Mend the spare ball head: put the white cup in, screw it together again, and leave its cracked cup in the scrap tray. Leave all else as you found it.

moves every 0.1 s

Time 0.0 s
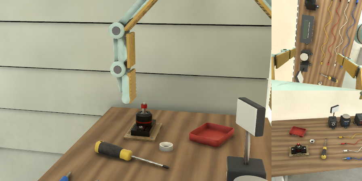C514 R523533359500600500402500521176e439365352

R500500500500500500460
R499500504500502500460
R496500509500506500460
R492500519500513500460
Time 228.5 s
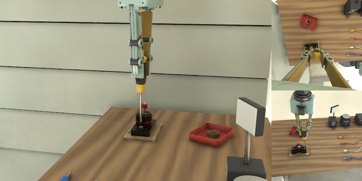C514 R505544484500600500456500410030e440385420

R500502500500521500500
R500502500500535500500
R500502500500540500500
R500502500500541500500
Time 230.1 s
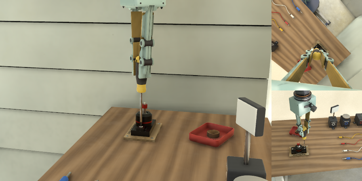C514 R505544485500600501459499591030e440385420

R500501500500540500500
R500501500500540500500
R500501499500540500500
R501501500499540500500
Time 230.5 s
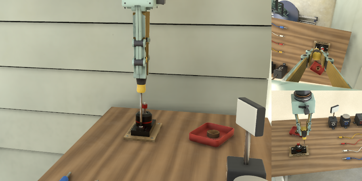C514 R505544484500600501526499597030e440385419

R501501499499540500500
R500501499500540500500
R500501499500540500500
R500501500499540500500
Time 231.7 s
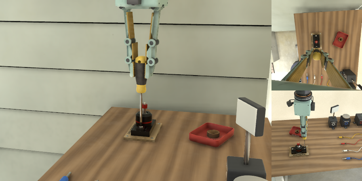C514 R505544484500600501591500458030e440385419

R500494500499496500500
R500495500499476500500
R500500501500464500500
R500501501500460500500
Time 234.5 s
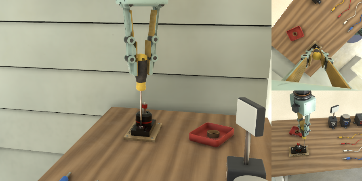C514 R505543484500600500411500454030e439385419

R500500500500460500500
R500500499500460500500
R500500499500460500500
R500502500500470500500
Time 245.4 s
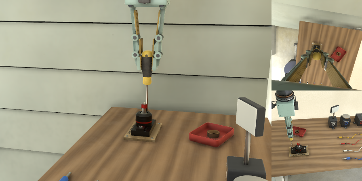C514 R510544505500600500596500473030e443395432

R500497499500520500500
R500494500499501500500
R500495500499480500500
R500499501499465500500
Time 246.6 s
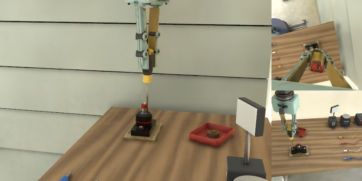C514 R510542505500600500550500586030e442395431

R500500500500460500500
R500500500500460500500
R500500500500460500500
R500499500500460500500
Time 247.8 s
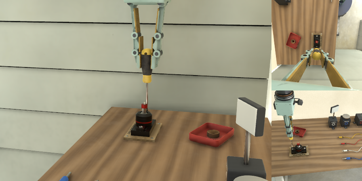C514 R510542505500600500406500533030e442395431

R500499500500460500500
R500500500500460500500
R500500500500460500500
R500500500500460500500
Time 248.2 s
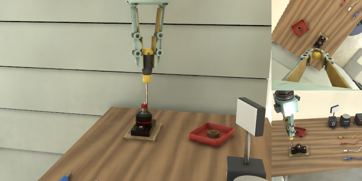C514 R510542505500600500406500466030e442395431

R500500500500460500500
R500500499500460500500
R500500499500459500500
R500499500500460500500
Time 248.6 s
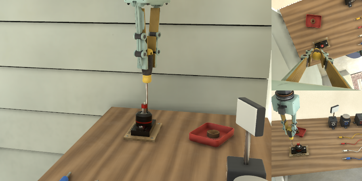C514 R510542505500600500436500423030e443395431

R500501500500468500500
R500505500500483500500
R500506500
R500503500
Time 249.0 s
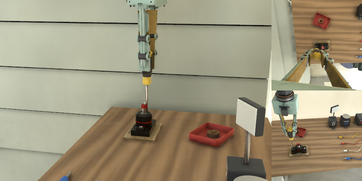C514 R510544505500600500463500407030e443395432

hold
R500501500
hold
R500501500500508500500
R500501500500524500500
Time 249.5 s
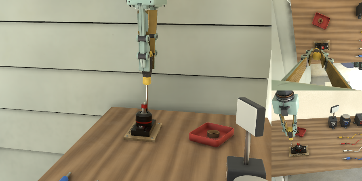C514 R510544505500600500458500409030e443395431

R500501500500536500500
R500501500500540500500
R500501500500541500500
R500501501500540500500
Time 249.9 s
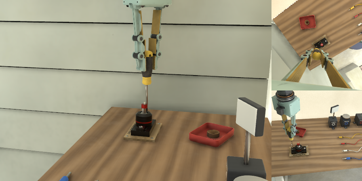C514 R509544505500600501416501446030e443395431

R501501501500540500500
R501501500500540500500
R500501500500541500500
R500501500500541500500
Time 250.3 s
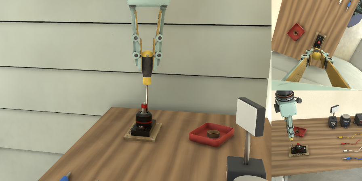C514 R510544505500600500400500505030e443395432

R500501500500540500500
R501501500500540500500
R501501500500540500500
R501501500500540500500
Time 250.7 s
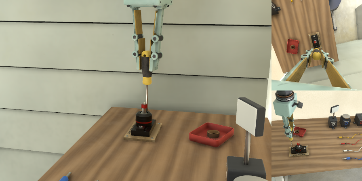C514 R510544506500600500421500561030e443396432

R500501500500540500500
R500501500500540499500
R500501500500540500500
R501501500500540500500
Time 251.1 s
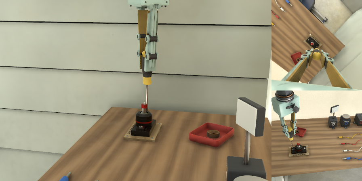C514 R510544506500600500463500593030e443395432

R501501499500540500500
R500501500500541500500
R500501499500541500500
R500501500499540500500
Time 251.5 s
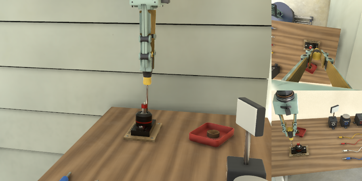C514 R510544505500600501531499595030e443395431

R500501500499540500500
R500501500499540500500
R500501499500540500500
R500501499500540500500
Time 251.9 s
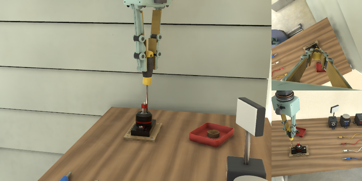C514 R510544506500600500575500566030e443395431

R500501499500540500500
R500501500499540500500
R500501500499540500500
R500501500499540500500
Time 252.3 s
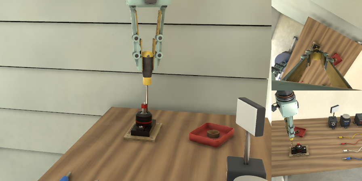C514 R510544505500600500600500504030e443395431

R500501499500540500500
R500499499500530501500
R500496500
R500494500499492500500
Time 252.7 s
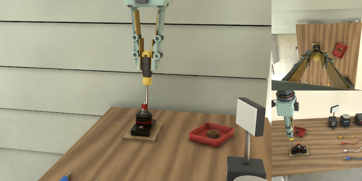C514 R510544505500600501593500463030e443395431

R500496501499473500500
R500499500499462500500
R500501500500460500500
R500500500500460500500
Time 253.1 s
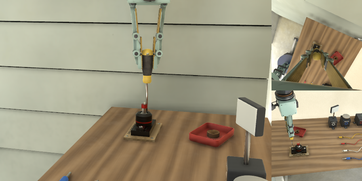C514 R510542505500600500599500511030e443395431

R501499500500460500500
R500499500500460500500
R500500500500460500500
R500500500500460500500
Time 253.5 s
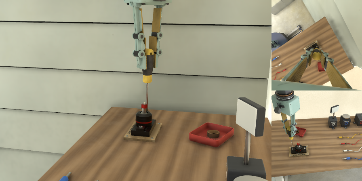C514 R510542505500600500580500560030e443395431

R500500500500460500500
R500499500500460500500
R500500501500460500500
R500500501500460500500
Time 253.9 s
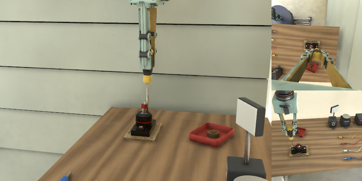C514 R510542505500600500524500597030e443395431

R500500500500460500500
R500500499500460500500
R500500500500460500500
R499500500500460500500
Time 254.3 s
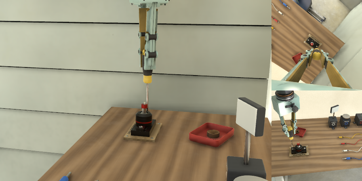C514 R510542505500600500471500596030e443395431

R499499500500460500500
R500499500500460500500
R500500500499460500500
R500500500499460500500
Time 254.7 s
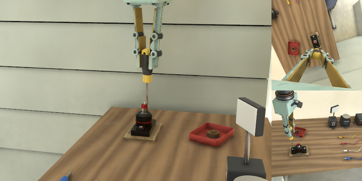C514 R510542505500600500421500562030e443395431

R500500500500459500500
R500499500500460500500
R500500500500460500500
R500500500500460500500
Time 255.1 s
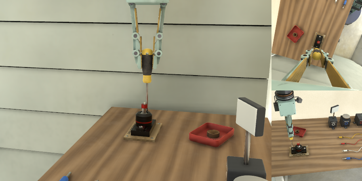C514 R510542505500600500400500505030e443395431

R500500500500460500500
R500500500500460500500
R500500500500460500500
R500500500500460500500
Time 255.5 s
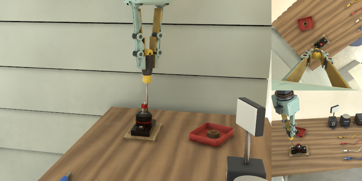C514 R510542505500600500420500441030e443395431

R499499500500460500500
R500500500500461500500
R500503499500473500500
R500506500
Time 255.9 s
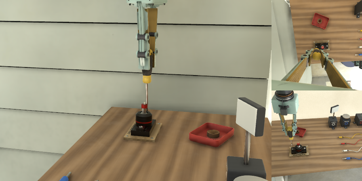C514 R510543505500600500461500408030e443395432

R500505500
R500502500500500500500
hold
hold
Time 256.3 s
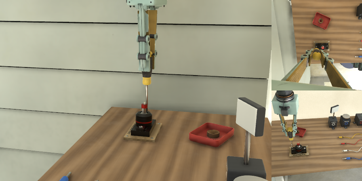C514 R510544505500600500462500407030e443395432

R500501500500517500500
R500501500500534500500
R500501500500541500500
R500501500500541500500
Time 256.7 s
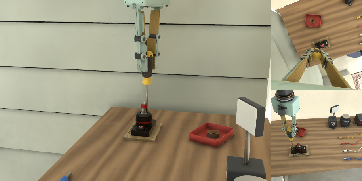C514 R510544505500600500429500429030e443395432

R500501500500541500500
R500501500500541500500
R500501500500541500500
R501501500500541500500
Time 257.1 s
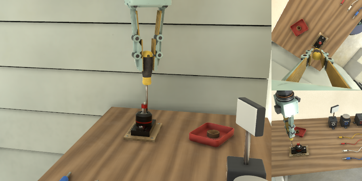C514 R509544505500600500402500482030e443395432

R501501500500541500500
R501501500500541500500
R500501500500541500500
R500501500500541500500
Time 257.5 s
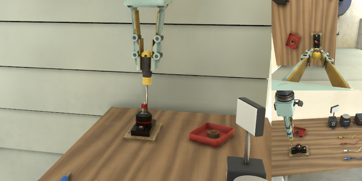C514 R510544505500600500409500542030e443395432

R500501500499541500500
R501501500499541500500
R501501500500541500500
R500501499500541500500
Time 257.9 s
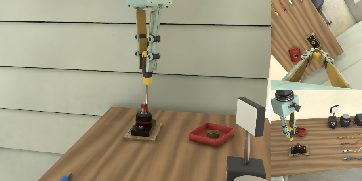C514 R510544506500600500444500583030e443396432

R500501499500541499500
R500501500499540500500
R501501500499540500500
R501501500500541500500
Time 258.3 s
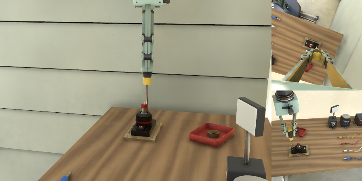C514 R510544506500600500502500600030e443396432

R500501499500540499500
R500501499500540500500
R500501500499540500500
R500501499499540500500
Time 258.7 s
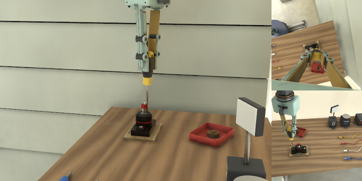C514 R510544505500600500565500576030e443396432

R500501499500540500500
R500501499500540500500
R500501500499541500500
R500501500499541500500
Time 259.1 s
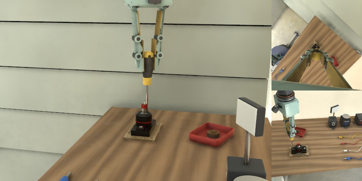C514 R510544505500600501595500532030e443395431

R500501500499540500500
R500501500500540500500
R500500500500535500500
R500497500500520500500
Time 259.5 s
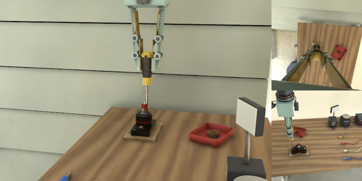C514 R510544505500600500596500472030e443395431

R500495500500501500500
R500495500499480500500
R500498500499465500500
R501500500500460500500
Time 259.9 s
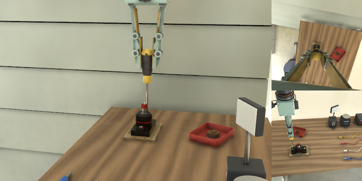C514 R510542505500600500599500490030e443395431

R500500500500460500500
R500499500500460500500
R500500500500460500500
R500500500500460500500
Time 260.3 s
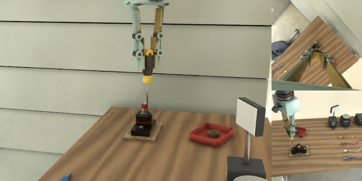C514 R510542505500600500591500542030e443395431

R500500500500460500500
R500500500500460500500
R500500500500460500500
R500500501500460500500
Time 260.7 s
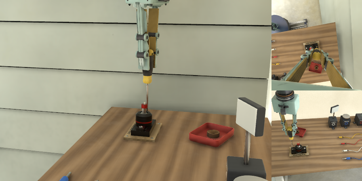C514 R510543505500600500544500590030e443395431

R500499501500460500500
R500500500499460500500
R500500500499460500500
R500500500500460500500
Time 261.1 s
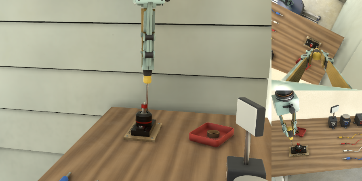C514 R510543506500600500484500599030e443395432

R500499500500460500500
R500499500500460500500
R499500500500460500500
R499500500500460500500
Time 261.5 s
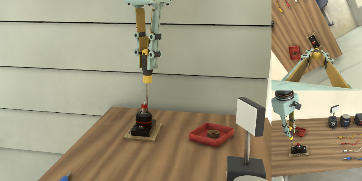C514 R510543505500600500430500572030e443395431

R500500500500460500500
R500500500500459500500
R500500500500460500500
R500499500500460500500
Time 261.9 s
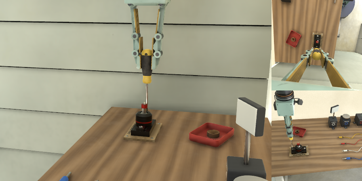C514 R510543506500600500402500519030e443395431

R500499500500460500500
R500500500500460500500
R500500500500460500500
R500500499500460500500
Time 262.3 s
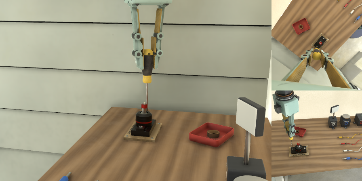C514 R510543506500600500409500459030e443395431

R499500499500460500500
R500500500500460500500
R500500500500459500500
R500501500500467500500
